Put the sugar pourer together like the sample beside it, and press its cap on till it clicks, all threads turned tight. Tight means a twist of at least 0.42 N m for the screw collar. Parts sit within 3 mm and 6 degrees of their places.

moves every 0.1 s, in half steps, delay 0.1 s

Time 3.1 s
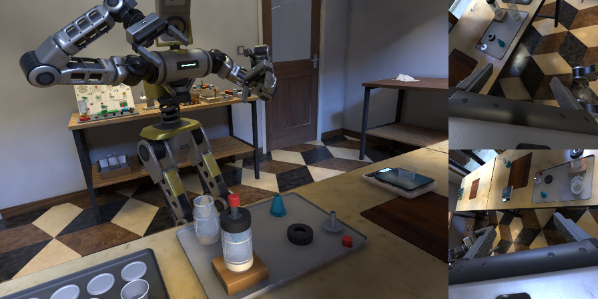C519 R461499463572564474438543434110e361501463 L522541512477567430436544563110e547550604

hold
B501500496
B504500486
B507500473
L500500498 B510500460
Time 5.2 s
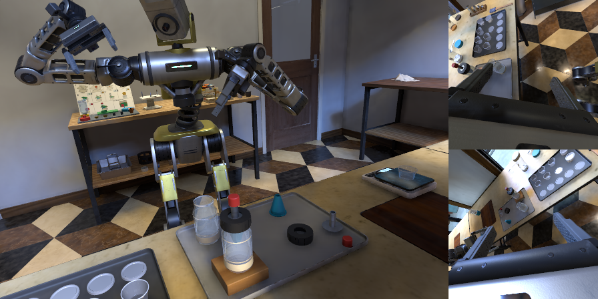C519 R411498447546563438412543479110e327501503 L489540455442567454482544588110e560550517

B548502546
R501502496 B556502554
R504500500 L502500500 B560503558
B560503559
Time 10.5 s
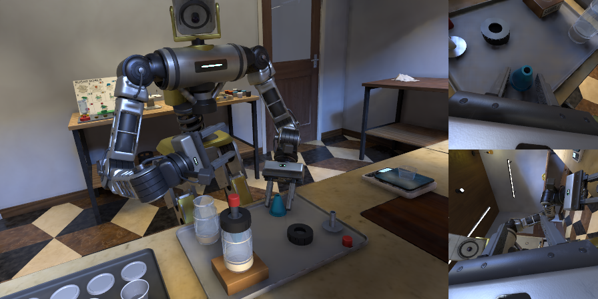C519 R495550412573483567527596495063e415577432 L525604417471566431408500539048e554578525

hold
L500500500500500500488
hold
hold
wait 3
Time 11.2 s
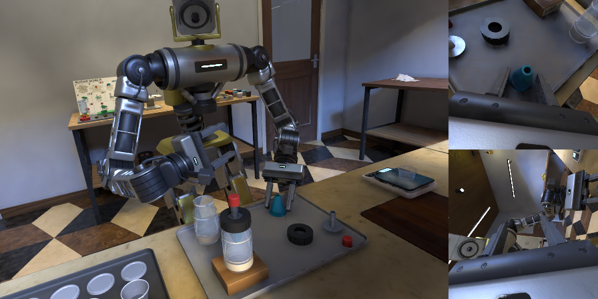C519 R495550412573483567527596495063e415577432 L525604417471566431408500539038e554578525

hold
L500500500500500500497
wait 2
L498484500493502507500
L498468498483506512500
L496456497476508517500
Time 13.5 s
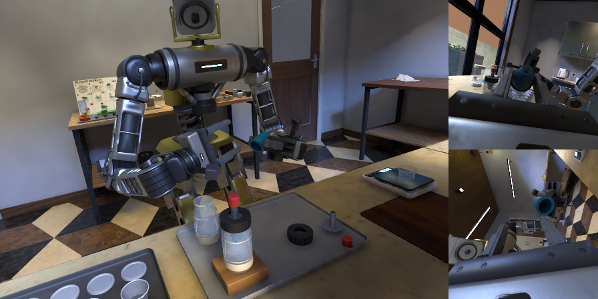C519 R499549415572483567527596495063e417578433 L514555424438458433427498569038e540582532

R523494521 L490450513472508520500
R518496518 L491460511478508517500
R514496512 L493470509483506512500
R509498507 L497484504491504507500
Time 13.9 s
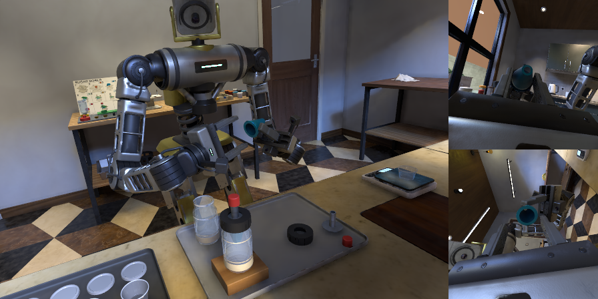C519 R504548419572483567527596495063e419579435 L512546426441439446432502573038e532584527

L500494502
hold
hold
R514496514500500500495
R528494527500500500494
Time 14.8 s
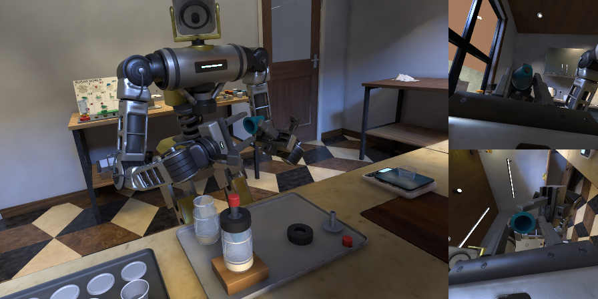C519 R510546425572483567527596495057e422580437 L512544427442437449432502574038e531584526

hold
R500500500500500500488
hold
hold
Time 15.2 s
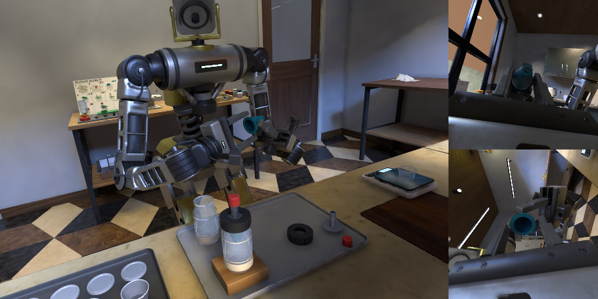C519 R510546425572483567527596495052e423580437 L512544427442437449432502574038e531584526

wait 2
R498500500500500500497
hold
R500500500
hold
L500500500500500500524
hold
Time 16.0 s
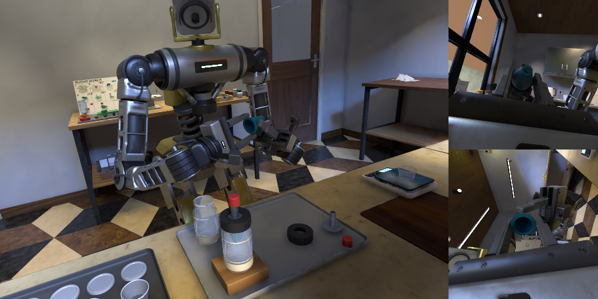C519 R510546425573483567527596495047e423580437 L512544427442437449432502574038e531584526

hold
hold
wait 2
R493504495493500509500 L511510509507494495500
R489508489484500518500 L524520517517490492500
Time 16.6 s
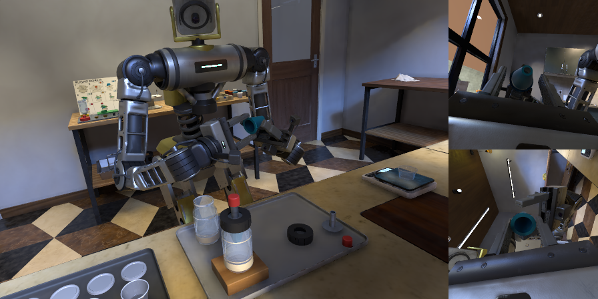C519 R510546425572483567527596495046e423580437 L512544427442437449432502574062e531584526

R482512484479500523500e479482464 L533524522525488489500
R479514480477500525500 L537520520529486486497
R477514479475500527500 L534502514528486484500
R477514479475500527500 L527482505531486486492
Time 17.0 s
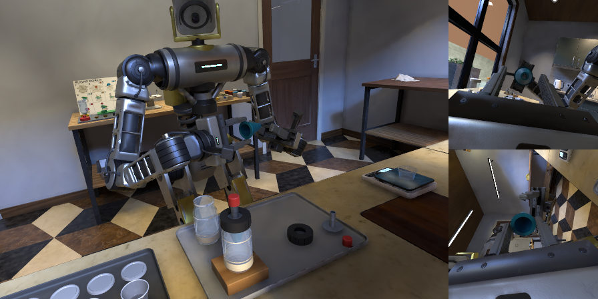C519 R507549422574505568511598481046e418576429 L518548431443451434426496567059e537581538

R475516477475500529500 L519464494531484486500
R475516477475500527500 L515454488529484486495
R479510480480500521500 L511462489521488489500
R486506488488500514500 L511476491515492494500
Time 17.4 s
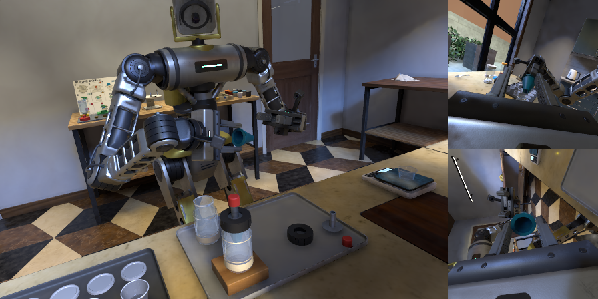C519 R502552417570532564491592463046e413569420 L523542430447474419418491557046e556573545

R491506491489500511500 L503482490511496495500
R491506491491500511500 L497482490511498495500e609406468
R489506489491500511500 L509484493511494495500
R489506489491500511500 L517488494510494497497
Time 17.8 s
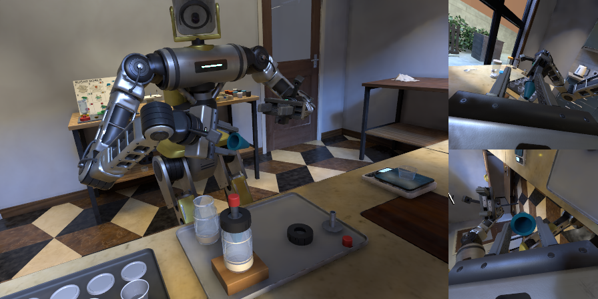C519 R499553415566544560483587455046e411566416 L523537428449485415416489553046e578557541

R491506491491498509500 L515492492510496497500
R491504491491498509500 L521500487511492495500e545408472
R491504489491500511500 L527500487511490493500e534418480
R491504491491500511500 L521498487511494495500e521444487
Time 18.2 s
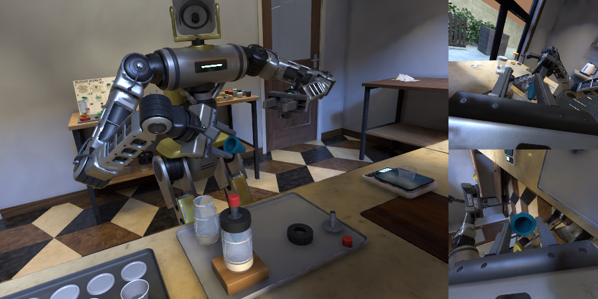C519 R497554412562553558477583449046e410563412 L527535426453493412413488547043e593534535

R489506489489500511500 L518502486513494494500e514454484
R480510484482500518500 L530510478521490489500e513442478
R475512477477500523500e486464471 L537520473527488487500
R472512473475500527500e482452466 L533534476529486486500
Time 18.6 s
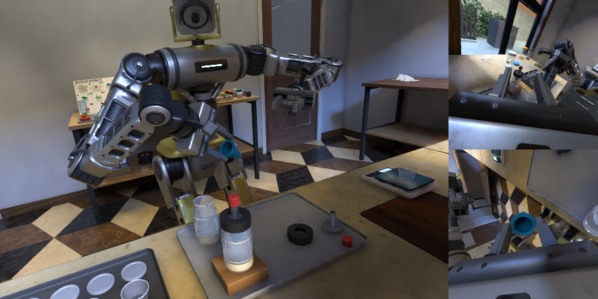C519 R494556410556565552468574441046e409559409 L533536423459506409409488540043e596522531

R470512471475500527500e479444464 L528550480531484486500
R470510471475500527500e482444468 L523564487532484484500
R470510473475500527500e488448471 L517570494532484484500
R470510471475500529500e490444471 L514572496531484486500
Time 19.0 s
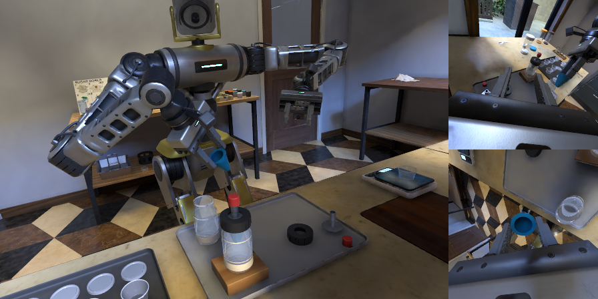C519 R488558404541583537455554429046e405548402 L539546419471530409404490528043e598509523

R470510471475500529500e491442473 L514574496531484486500
R472512473475500527500e495446476 L512570499529484486500
R475514479475500527500e501456480 L512564499527486487500
R482518484475500527500e514468482 L510552499523490489500
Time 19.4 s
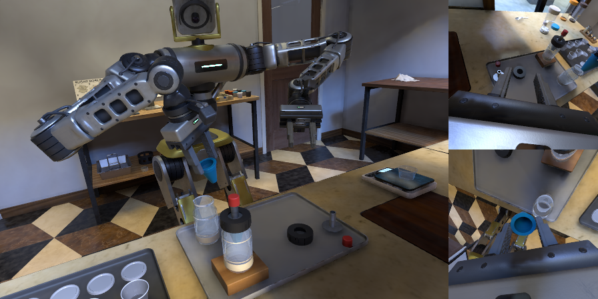C519 R482561397522596520446529421046e404536396 L542562418486552416401496514043e597503510

R489522489477500525500e520476483 L506536499517492492500
R493520495482500520500e518480486 L502520500
R496516497486500516500e515482488
L500500500500500500500
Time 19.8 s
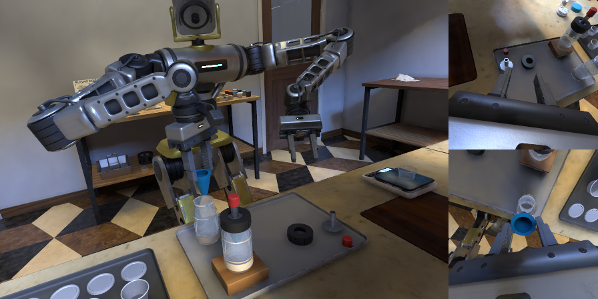C519 R479565395504600503443505418046e407530392 L544570418494563422400500508043e595501502

R500502500
hold
hold
R500524500
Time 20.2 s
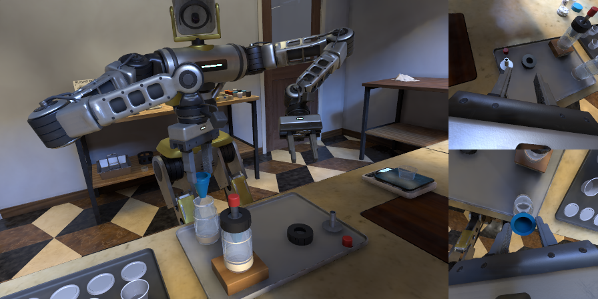C519 R478566395500600500443500418046e408529392 L544570418494563422400500508043e595501502

R500546500
R500552498
R500544498
R500534500
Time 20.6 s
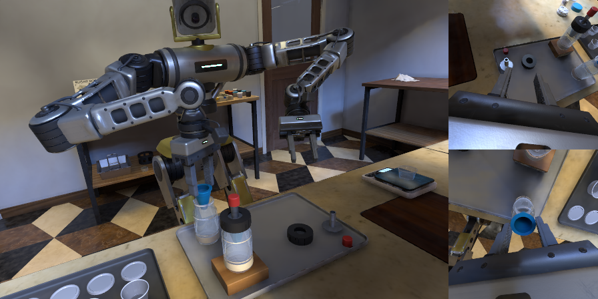C519 R478575394500600500443501418046e407532393 L544570418494563422400500508043e595501502

R500524500
R500518500
R500514500
R500508500
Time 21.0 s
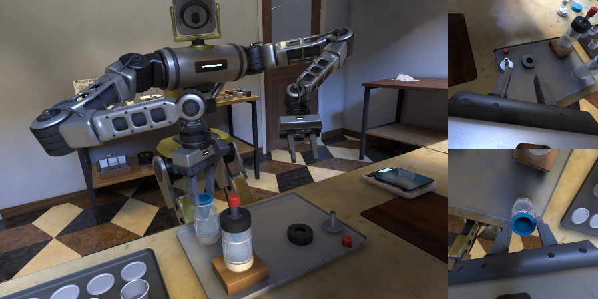C519 R478580394500600500443500418046e407534394 L544570418494563422400500508043e595501502

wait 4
R500500502
hold
hold
hold
R500500500500500500514
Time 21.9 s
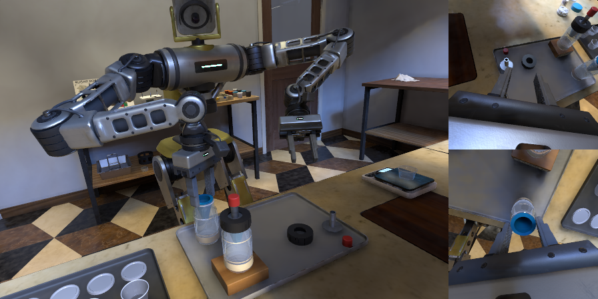C519 R478581395500600500443500418046e406534394 L544570418494563422400500508043e595501502

hold
hold
hold
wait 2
R510480499500502500511
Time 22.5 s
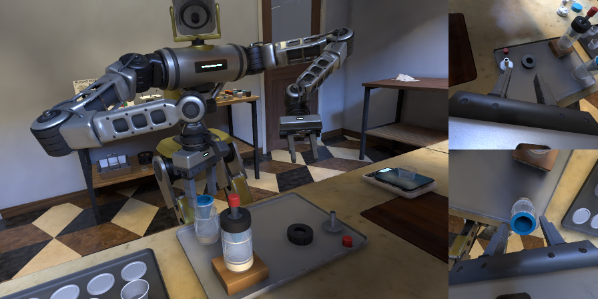C519 R478581395500600500443500418060e406534394 L544570418494563422400500508043e595501502

R524464497500506500500
R556480493500506500500
R584508491500506500500
R597524490500508500500
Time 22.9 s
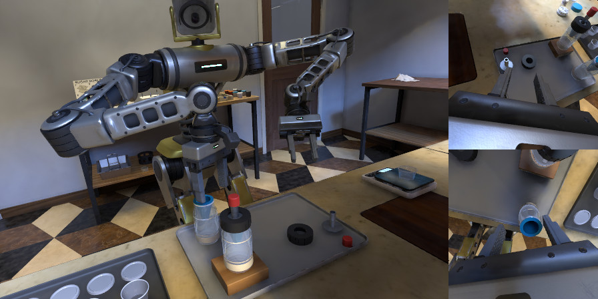C519 R487577394501600500440501420071e413534392 L544570418494563422400500508043e595501502

R599526489500508500500
R601526489498506500500
R601526489498506500500
R599526488498508498500
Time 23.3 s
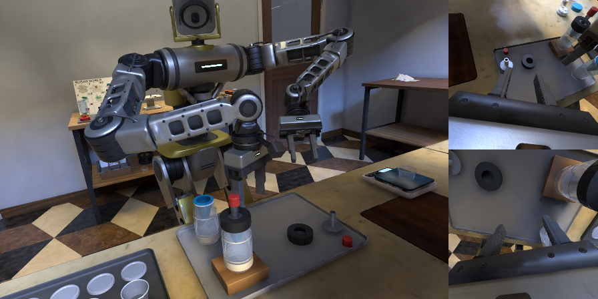C519 R509583392500600500436500423071e435538391 L544570418494563422400500508043e595501502

R599526488500508498500
R594532490500508498500
R579538490498506498500
R548544494498506500500
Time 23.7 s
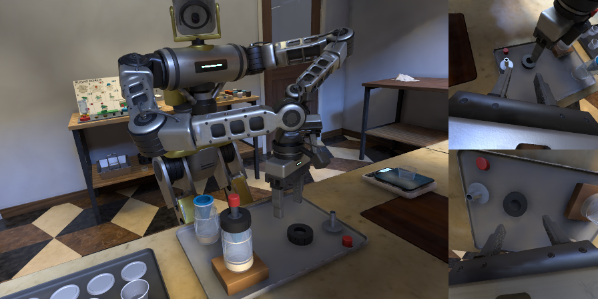C519 R529589390500600501431500427071e455538395 L544570418494563422400500508043e595501502

R518546496
R502532498500502498500
R500512500
hold
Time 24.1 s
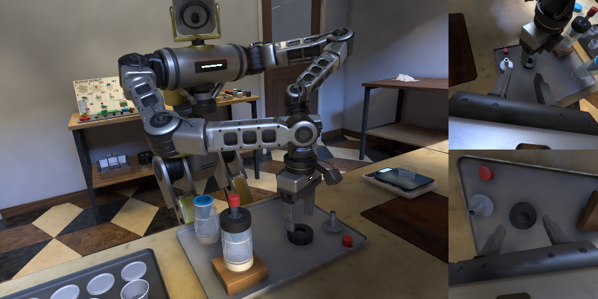C519 R533596389500600500430500429071e462540399 L544570418494563422400500508043e595501502

hold
R500518498
R502534498
R502536500
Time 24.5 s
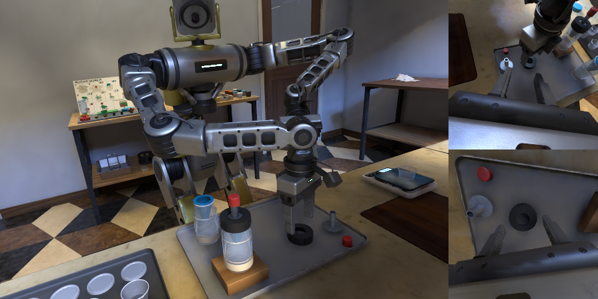C519 R533599389500600500430500429071e462541399 L544570418494563422400500508043e595501502

R500528500
R500524500
R500522500
R500514500
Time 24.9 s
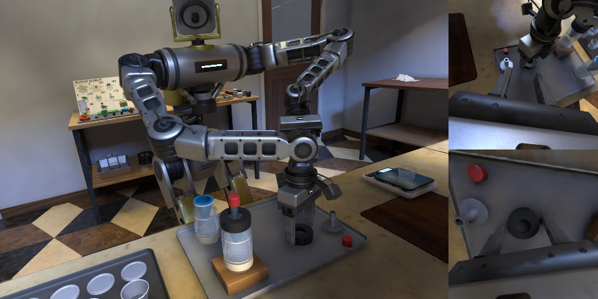C519 R533605389500600500430500429071e462543401 L544570418494563422400500508043e595501502

hold
hold
R500500500500500500481
hold
hold
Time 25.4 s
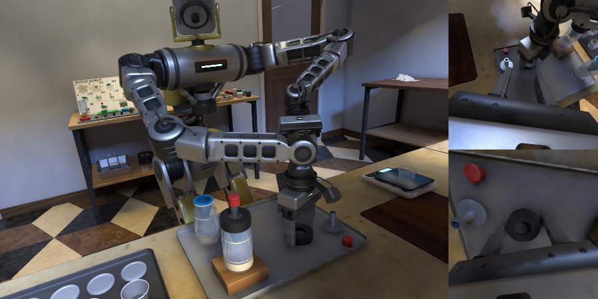C519 R533606389500600500430500429067e463544401 L544570418494563422400500508043e595501502

hold
hold
R500500500500500500494
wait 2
R498468498500492500500 L512514482
R493436495500484500500 L524532465
R478416483500480500500 L530544452
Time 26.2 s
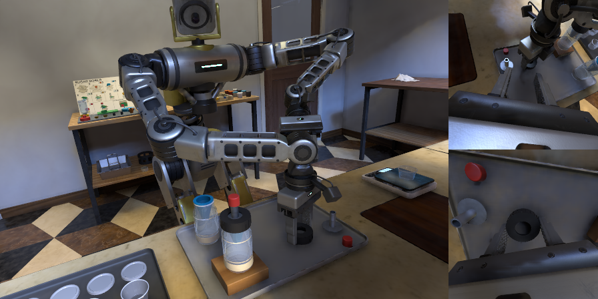C519 R533604389500600500431500427057e462543401 L545571416494563422400500508043e595502501

R461410475500476500500 L533548445
R452408468500474500500 L535550445
R449408466500476502500 L532550452
R449408466500476502500 L522548469
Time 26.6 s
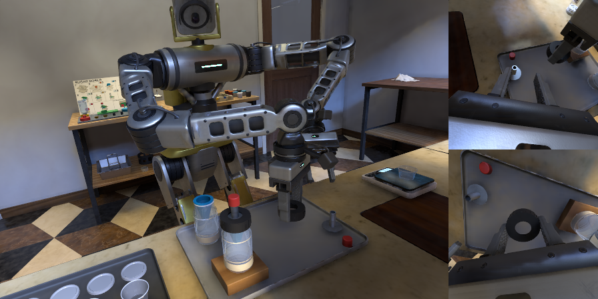C519 R526585384501600499445500416057e454535393 L552582405494563422400500508043e593508495

R447408466500474502500 L511542489
R450410468502476500500e459446479 L502524498
R454416470502478500500e461436481 L500508500
R461432475500480500500e470442486
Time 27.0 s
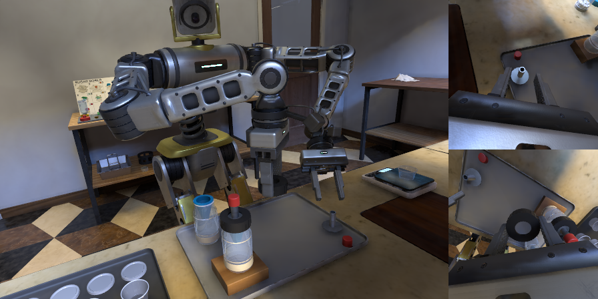C519 R515565377500600500461500408057e445525388 L555590401494563422400500508043e592515493

R471450481500486502500e475454493
R485472490500492502500e487468496
R496490497500498500500e496490499
R500500498e500502500
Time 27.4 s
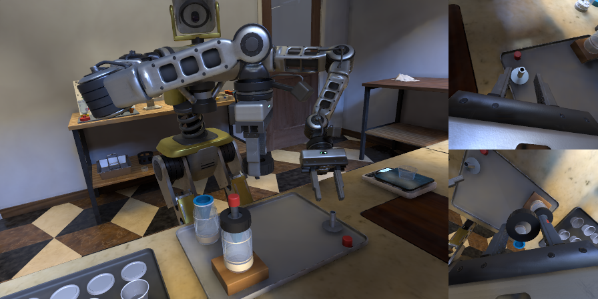C519 R509553373500600500472500404057e440514386 L555590401494563422400500508043e592515493

hold
hold
hold
L498518486500500500494
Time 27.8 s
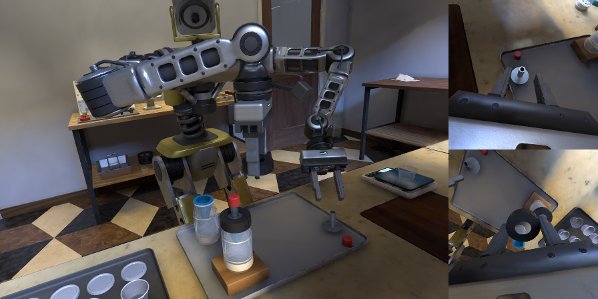C519 R509553372500600500472500404057e440514386 L555590401494563422400500508043e592515493

L498536472500500500491
L498542470
L499536476
L498530482
